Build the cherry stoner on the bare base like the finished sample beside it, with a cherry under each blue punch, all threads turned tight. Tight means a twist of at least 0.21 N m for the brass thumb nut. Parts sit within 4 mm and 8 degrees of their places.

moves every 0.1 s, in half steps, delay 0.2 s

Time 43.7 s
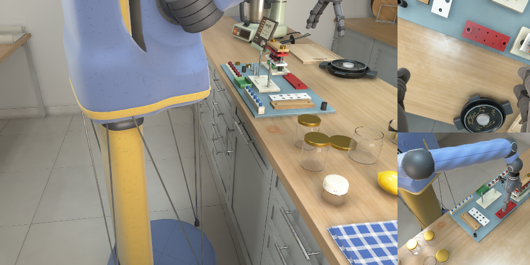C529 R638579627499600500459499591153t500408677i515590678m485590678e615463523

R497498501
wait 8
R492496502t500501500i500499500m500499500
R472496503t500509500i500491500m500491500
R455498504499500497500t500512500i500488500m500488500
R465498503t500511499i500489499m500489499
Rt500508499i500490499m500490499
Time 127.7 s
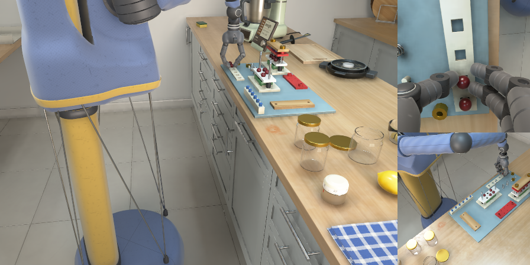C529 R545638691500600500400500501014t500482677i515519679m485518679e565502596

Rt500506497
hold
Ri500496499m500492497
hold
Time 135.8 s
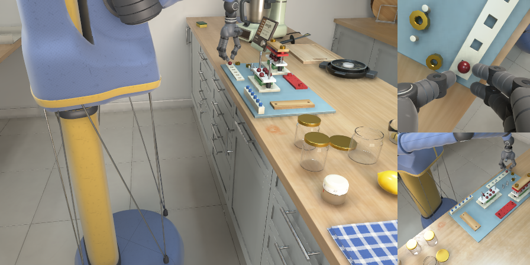C529 R543633705500600500418500443022t500477677i515521678m485521678e553495608

hold
hold
R501496496
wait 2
R498502499
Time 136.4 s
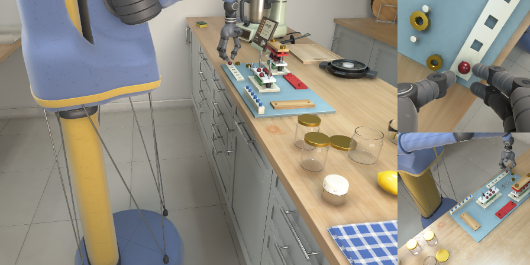C529 R543633705500600500418500443022t500477677i515521678m485521678e553495608

R498520499
R497534501
R497526501
hold
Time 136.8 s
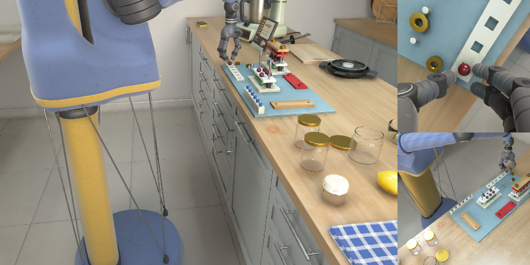C529 R543636705500600500418500443022t500477677i515521678m485521678e554498608

hold
Rt500499500
hold
Rt500505500i500496500m500496500
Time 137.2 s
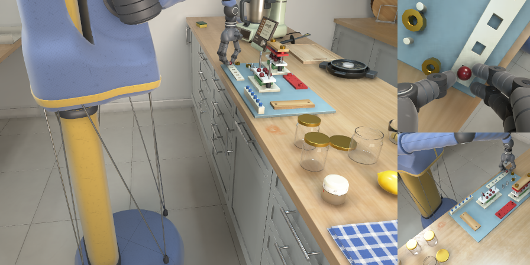C529 R543638705500600500418500443022t500477677i515521678m485521678e554499609

hold
Rt500505500i500496500m500496500
Rt500501500i500500501m500496500
Rm500496501
Rt500503499i500498499m500500499
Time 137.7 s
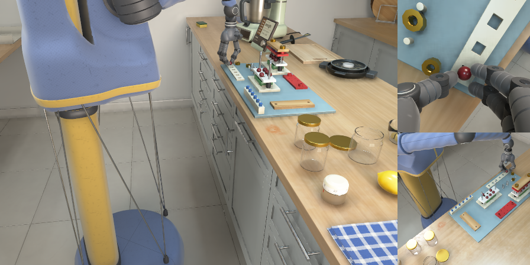C529 R543638705500600500418500443015t500481677i515519678m485518678e554499609

Rt500506498i500496498m500499499
Rt500509497i500494498m500497498
Ri500494498
Ri500493498
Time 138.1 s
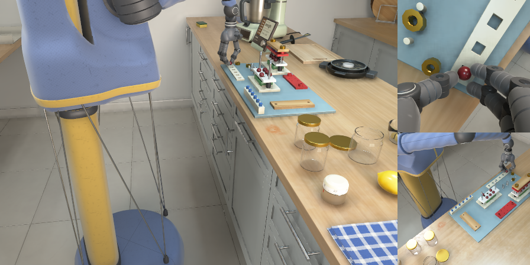C529 R543638705500600500418500443012t500482677i515518678m485515677e554499609

Ri500492498
Rm500499500
hold
R498496499i500492497
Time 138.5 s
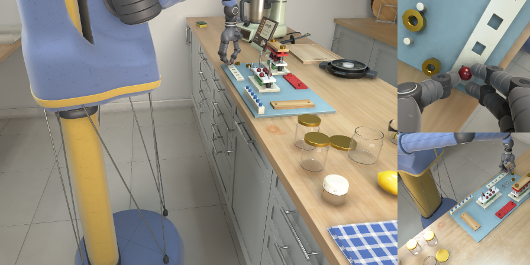C529 R543638705500600500418500443009t500484676i515518678m485512676e554499609

R498490499
R499478490
R499464476t500504499i500493498m500501501
R501450451t500502499i500495498m500502501
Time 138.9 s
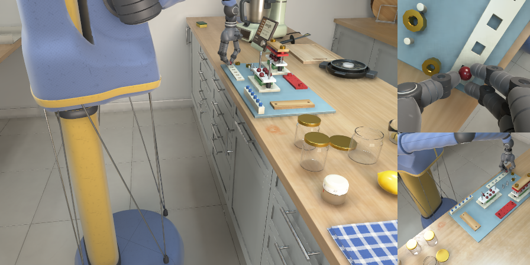C529 R543637705500600500418500443009t500484676i515518678m485512676e554497608

R503442423e534450434
R508438400499498502500t500503499i500494498e539440415
R512440391t500505499
R517444389499498502500i500493498m500499500
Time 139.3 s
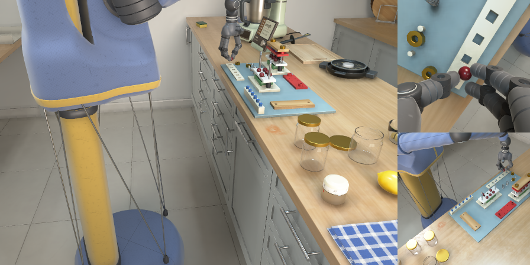C529 R544626692501600501418501443011t500483676i515518678m485513677e561486593

R525450389499496502500t500506498m500499499
R535454389t500506497i500492497m500498499e531458398
R543458390497498501500t500507497i500491497m500498499e525460397
R552466395497498501500e524470398
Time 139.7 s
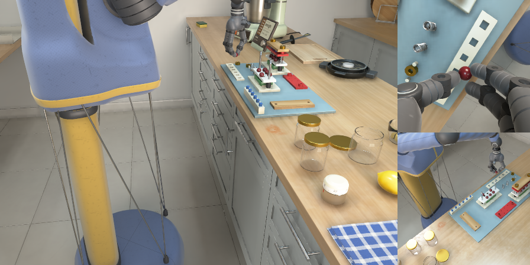C529 R549615668500600501419501441010t500484677i515519679m485512677e569475570

R561478399497496501500i500490497e524482401
R570496405e524496408
R569520413497498501500t500503499i500492497m500501500e524510420
R554540432
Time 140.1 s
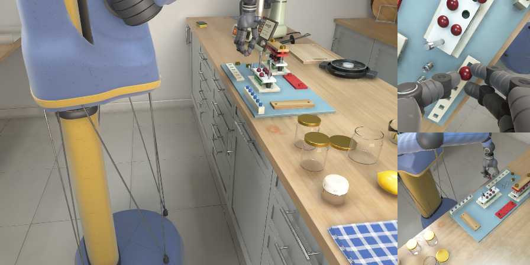C529 R562609645500600501421501439008t500484676i515519679m485511676e575470547

R530552462t500501500i500499500m500502501
R512546486t500502500i500501501m500500501
R501524498t500498501i500503502m500503502
Rt500501500i500500501m500499500
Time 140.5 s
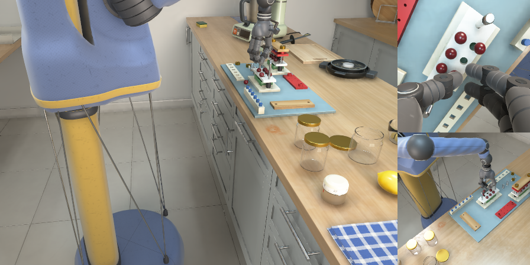C529 R572619632499600500421500439002t500488675i515512676m485512677e579476539

R496498499t500497501i500500501m500500501
Rt500498501
hold
hold
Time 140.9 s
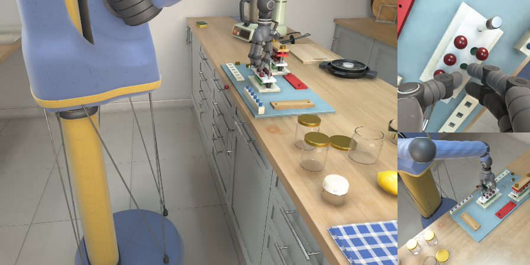C529 R572621632500600500421500439004t500487676i515513678m485513678e579476539

hold
hold
hold
hold
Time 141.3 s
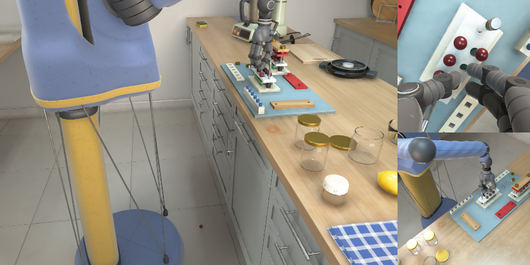C529 R572621632500600500421500439005t500486676i515513678m485513678e579476540

hold
hold
hold
hold
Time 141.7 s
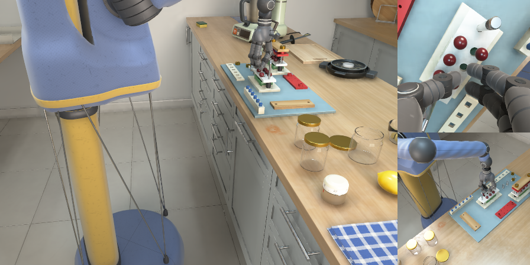C529 R572621632500600500421500439005t500486676i515513678m485513678e579476540

hold
hold
hold
hold
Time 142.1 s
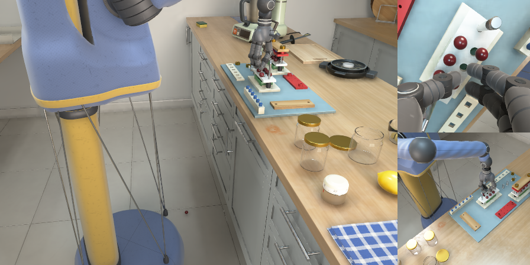C529 R572621632500600500421500439005t500486676i515513678m485513678e579476540

hold
hold
hold
hold
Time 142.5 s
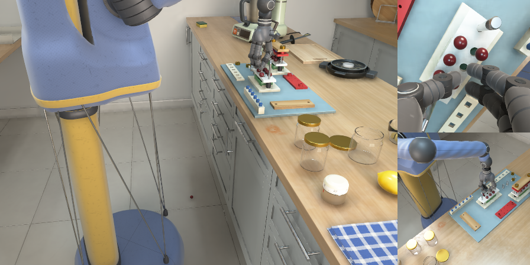C529 R572621632500600500421500439005t500486676i515513678m485513678e579476540

hold
hold
hold
hold
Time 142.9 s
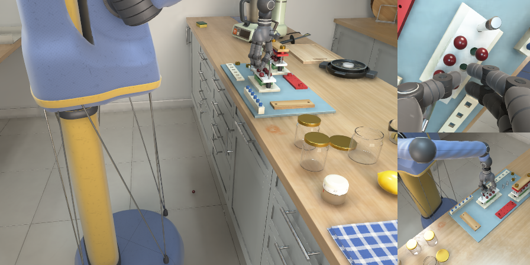C529 R572621632500600500421500439005t500486676i515513678m485513678e579476540

hold
hold
hold
hold
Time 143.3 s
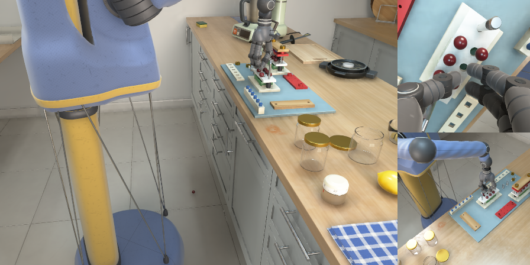C529 R572621632500600500421500439005t500486676i515513678m485513678e579476540

hold
hold
hold
hold
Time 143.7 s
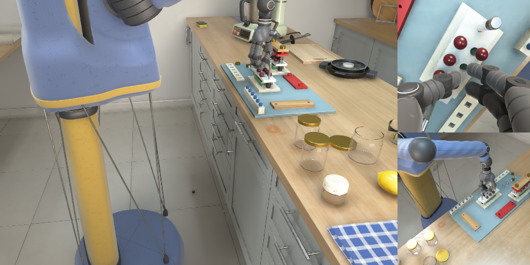C529 R572621632500600500421500439005t500486676i515513678m485513678e579476540

hold
hold
hold
hold
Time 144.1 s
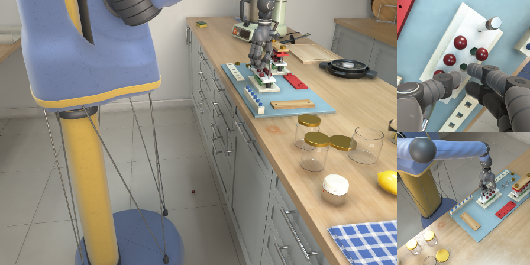C529 R572621632500600500421500439005t500486676i515513678m485513678e579476540

hold
hold
hold
hold
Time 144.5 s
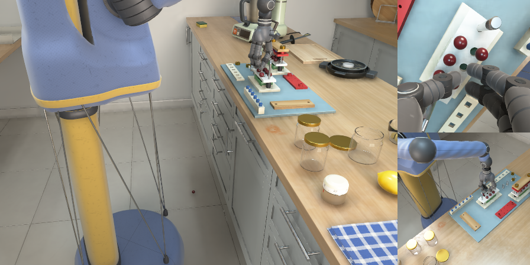C529 R572621632500600500421500439005t500486676i515513678m485513678e579476540

R489486488t500493500i500507500m500507500
R479478470t500492500
R467480448
R457488431i500503500m500503500
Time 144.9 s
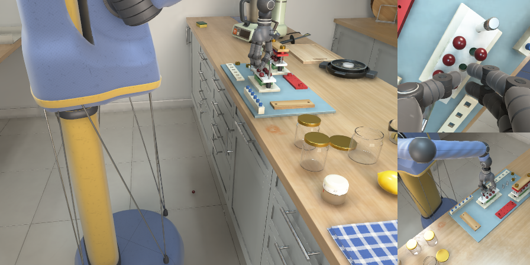C529 R571619630500600500421500439011t500482677i515516678m485516678e579475536

R460500438e503496452
R471512457e504504472
R484514480
R493510496
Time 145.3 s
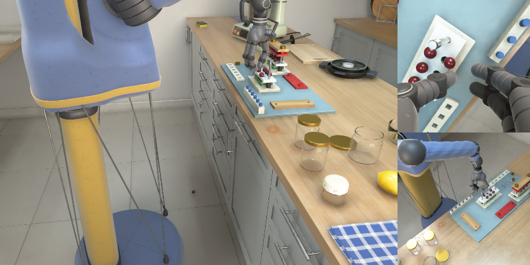C529 R563618617500600500421501439020t500478676i515520678m485520678e579473526

R496504502
hold
hold
hold
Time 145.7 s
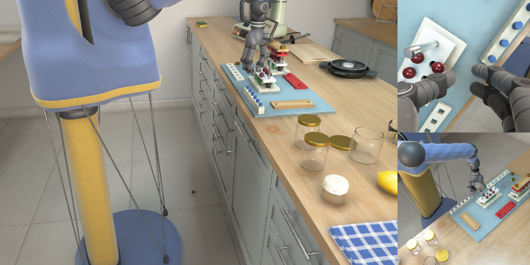C529 R562620615500600500421500439020t500478676i515520678m485520678e580474526

R497498501
R496498502
R495498504
hold
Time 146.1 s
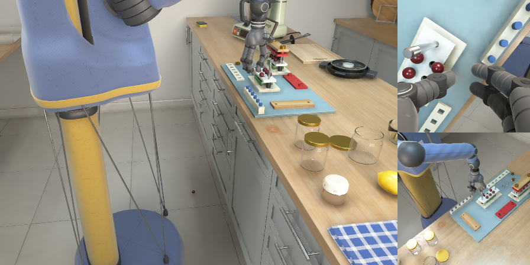C529 R562620615500600500421500439020t500478676i515520678m485520678e580474526

hold
R497498501
hold
R498508499500498500500
R499528497
R501532498
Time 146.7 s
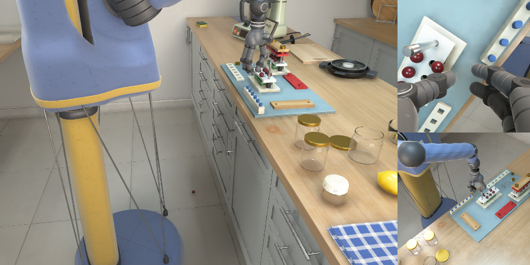C529 R562621615500600500421500439020t500478676i515520678m485520678e580475527

R503516502
R505500503
R504496505
R504496505
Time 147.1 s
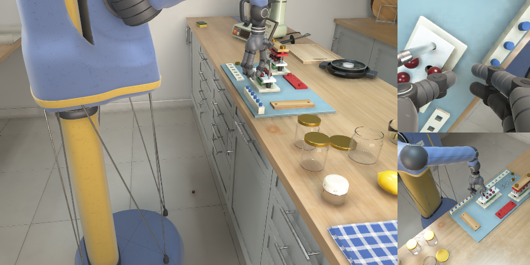C529 R563626615500600500422500438020t500478676i515520678m485520678e581478527

R506498506
R501496503
R492492497
R487482494e495488492
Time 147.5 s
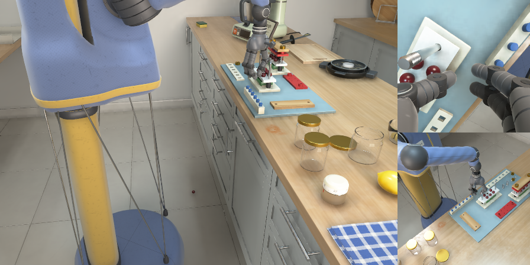C529 R565626616500600500422500438020t500478676i515520678m485520678e581478528

R484470495e492480490
R488472497e494484491
R493484500
hold
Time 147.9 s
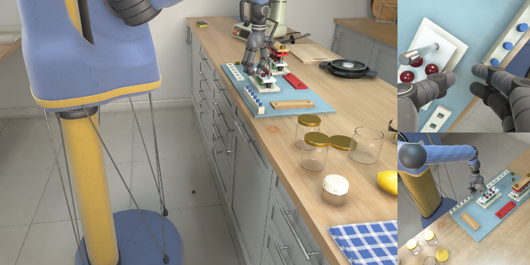C529 R563621615500600500422500438020t500478676i515520678m485520678e580474526

hold
hold
R494470501
R488442504
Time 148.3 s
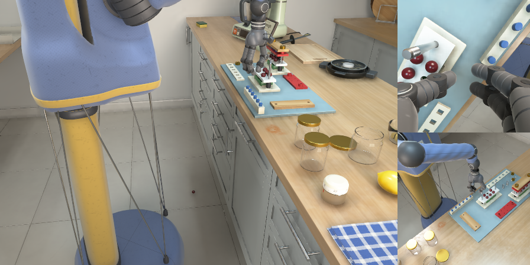C529 R563621615500600500422500438020t500478676i515520678m485520678e580474526

R453436517500504500500
R417448532500508500500e480468535
R395464544500508500500e481474559
R388478546500508500500e481482569
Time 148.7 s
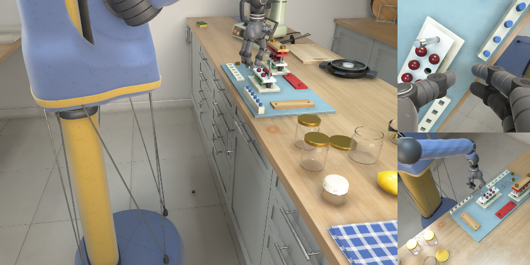C529 R556610617500600500420500440020t500478676i515520678m485520678e576466528

R387484545499510502500
R387484545499510502500
R388484544500508500500
R390486540502508501500e474492576
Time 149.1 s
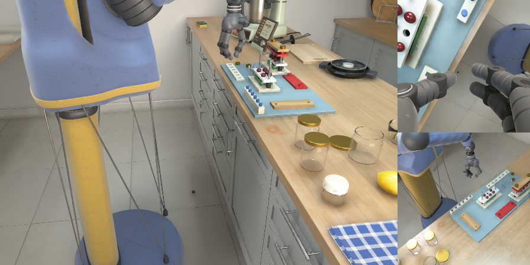C529 R535606626501600500417500445020t500478676i515520678m485520678e572463541

R412488533501508503500
R439490524499506502500
R468494512
hold
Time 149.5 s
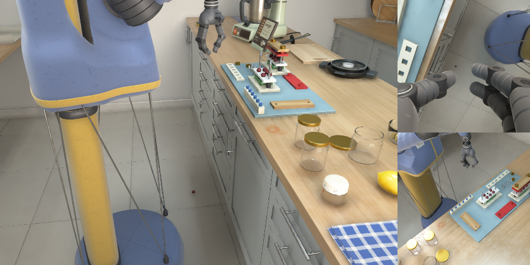C529 R511602635501600500413500451020t500478676i515520678m485520678e565460561

hold
R497500501
hold
hold
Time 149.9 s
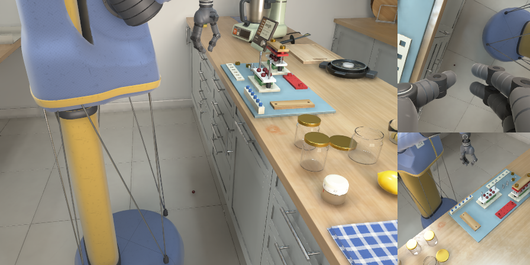C529 R509602636500600500413500451020t500478676i515520678m485520678e564460561

R495498504
hold
hold
hold
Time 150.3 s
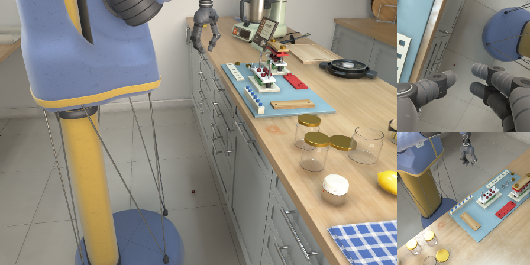C529 R509602636500600500413500451020t500478676i515520678m485520678e564460562

B499502500
B495508500
B490516500
B485525500
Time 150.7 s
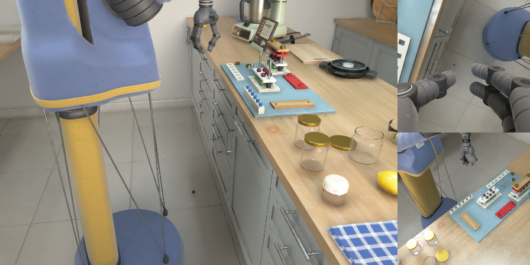C529 R508602637500600500413500451020t500478676i515520678m485520678e563460563

B480533500
B476539500
B473545501
B470551501
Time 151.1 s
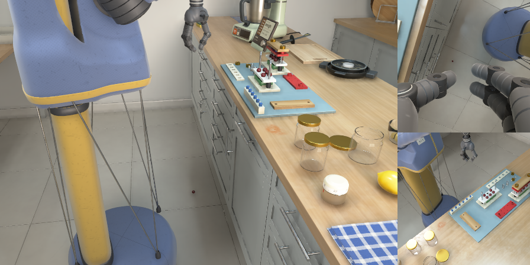C529 R494602646500600500413500451020t500478676i515520678m485520678e549460573

B468554500
B466557500
B465557501
B465556501
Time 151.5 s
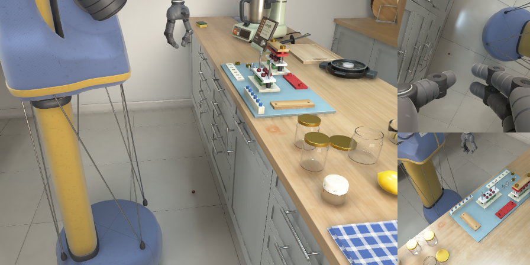C529 R471602662500600500413500451020t500478676i515520678m485520678e527460588

B466555501
B469552500
R500500500 B471548500
B475542500
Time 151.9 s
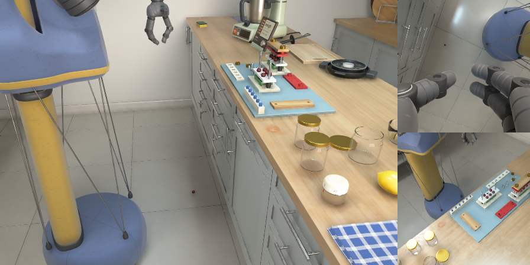C529 R448602678500600500413500451020t500478676i515520678m485520678e504460604

B479535501
B483529501
B488520500
B493511500
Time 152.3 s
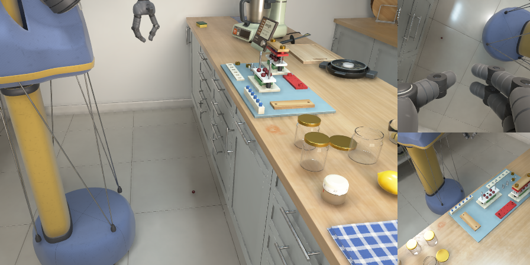C529 R432602689500600499413500451020t500478676i515520678m485520678e488461615

hold
hold
hold
hold
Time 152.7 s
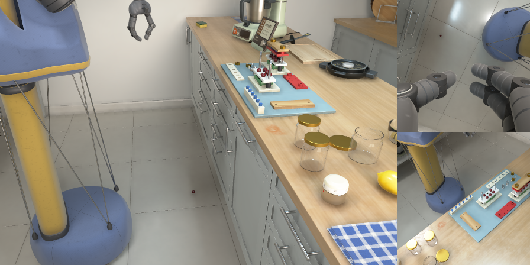C529 R430602691500600500413500451020t500478676i515520678m485520678e486461617

hold
hold
hold
hold
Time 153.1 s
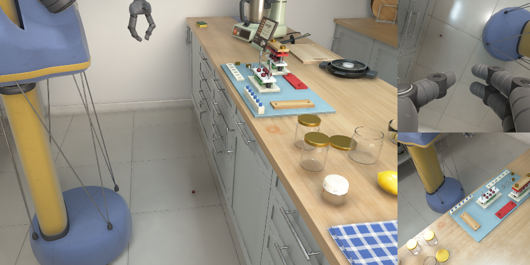C529 R429602691500600500413500451020t500478676i515520678m485520678e486461617

hold
R497500501
R496506502e503510499
R496514502e501518498
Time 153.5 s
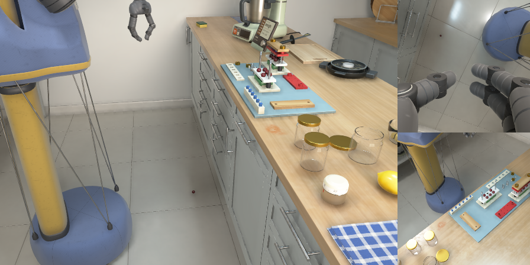C529 R430602690500600500413500451020t500478676i515520678m485520678e486461617

R497520501e502526497
R497524501e503530495
R497530501e502536497
R497536501e504542498
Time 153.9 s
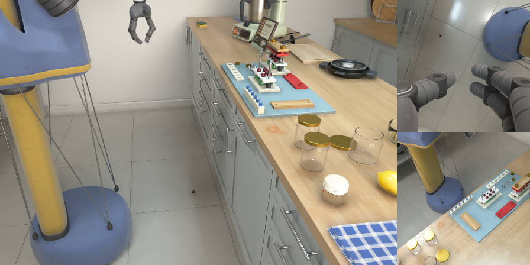C529 R429606691500600500413500451020t500478676i515520678m485520678e486464617

R496542502e504546501
R496548502e505550503
R497546501e504548501
R497540501e504544498
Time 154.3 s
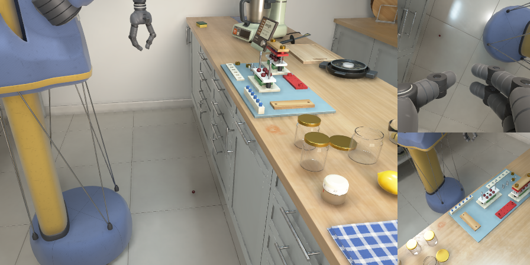C529 R429617691500600500413500451020t500478676i515520678m485520678e486475618

R497536501e502542497
R497536501e502542497
R497536501e502544497
R497538501e504546498
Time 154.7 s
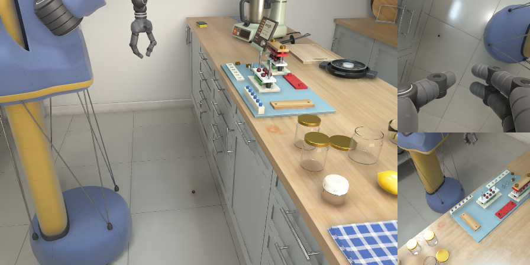C529 R429625691500600500413500451020t500478676i515520678m485520678e486482618

R497540501e503546499
R497538501e501542498
R497540501e501544498
R497538501e502544497
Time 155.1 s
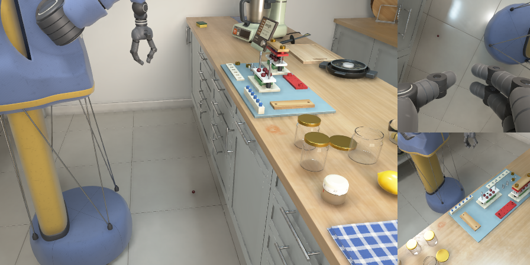C529 R429635691500600500413500451020t500478676i515520678m485520678e486493618

R497540501e504544498
R497538501e503544499
R496538502e503544499
R496536502e502542497
